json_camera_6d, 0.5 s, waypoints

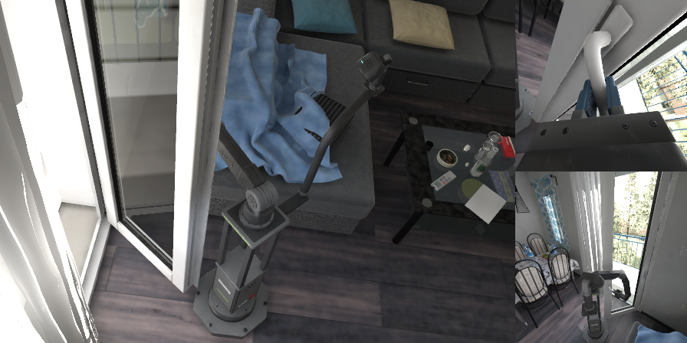R -276 128 2093, -31 86 -41, -56 -52 -64, 18. Camera 2531, 15 -56 -81
{"arm": {"position": [-0.276, 0.128, 2.093], "rotation": [0.764, -0.032, -0.644, -0.564, -0.517, -0.644], "gripper": 0.018}}

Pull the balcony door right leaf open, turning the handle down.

{"arm": {"position": [-0.244, 0.132, 2.117], "rotation": [0.575, -0.363, -0.733, -0.795, -0.460, -0.396], "gripper": 0.000}}
